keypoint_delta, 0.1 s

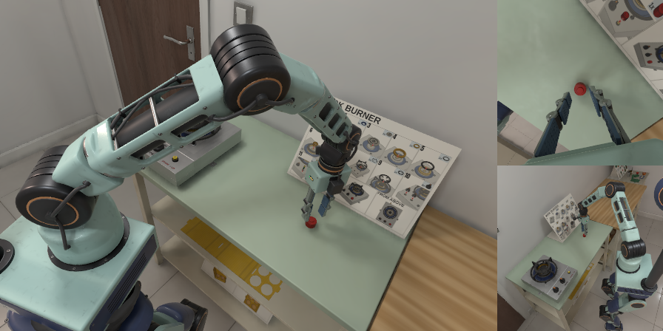R 242 675 546, 1 100 0, 93 -1 36, 44. Base. Camera 739, 5 68 73, 100 -7 0

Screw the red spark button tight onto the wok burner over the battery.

R500523501500500500500500500 B500500500
